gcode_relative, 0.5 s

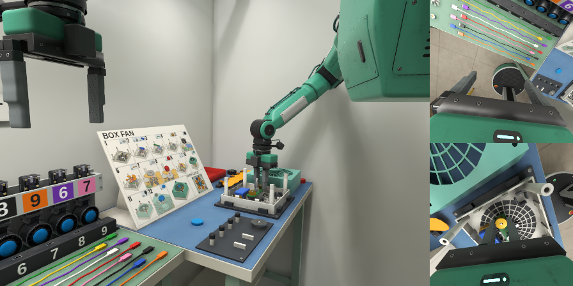R 344 -448 54, 0 1 -100, -86 51 0, 24. L 529 228 322, 0 0 -100, 0 -100 0, 110. Base. Camera 228 511 336, 29 -95 -13, -96 -30 1

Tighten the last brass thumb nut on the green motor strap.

T1 G91 G1 X0.0 Y-0.8 Z-0.7 A0.1 B-0.1 C-0.4 S35.0
T2 G91 G1 X-0.2 Y0.4 Z0.0
